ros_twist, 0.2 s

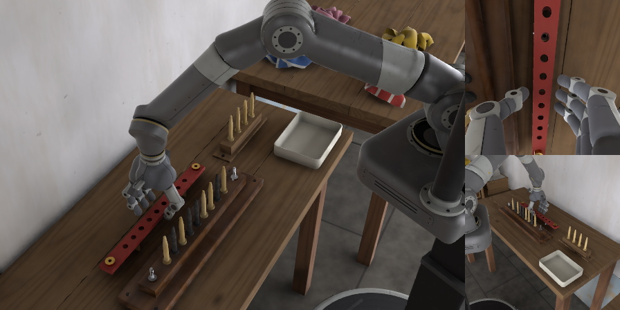R 515 484 874, 4 2 -100, 92 38 4, 52, tips 0 -39 175, 30 36 178, 0 36 178, -30 36 178. Base. Camera -414 982 1965, 58 -47 -66, -62 -78 1

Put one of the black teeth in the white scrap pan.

twist: {linear: {x: -0.003, y: -0.002, z: 0.161}, angular: {x: 0.00, y: 0.00, z: 0.00}}
gripper: {position: 0.052}
thumb: {thumb_x: 0.000, thumb_y: 0.000, thumb_z: 0.000}
index: {index_x: 0.000, index_y: 0.000, index_z: 0.000}
middle: {middle_x: 0.000, middle_y: 0.000, middle_z: 0.000}
ring: {ring_x: 0.000, ring_y: 0.000, ring_z: 0.000}
cmd_vel: {linear: {x: 0.000, y: 0.000}, angular: {z: 0.00}}
